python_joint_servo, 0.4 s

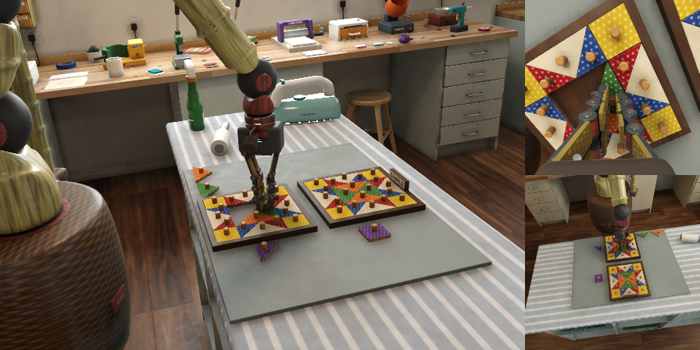R joints -29 11 39 97 0 33 -59, 469 244 47, 0 -1 -100, 100 -3 0, 8. Torso joints 247. Base. Camera 684 -797 597, -19 89 -42, 98 17 -7
arm.servo_j([-0.508, 0.187, 0.680, 1.699, -0.004, 0.578, -1.025])
arm.gripper.move(0.008)
torso.move(0.247)
base.move(0.000, 0.000, 0.000)

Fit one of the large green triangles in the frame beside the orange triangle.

arm.servo_j([-0.508, 0.189, 0.680, 1.697, -0.009, 0.576, -1.015])
arm.gripper.move(0.024)
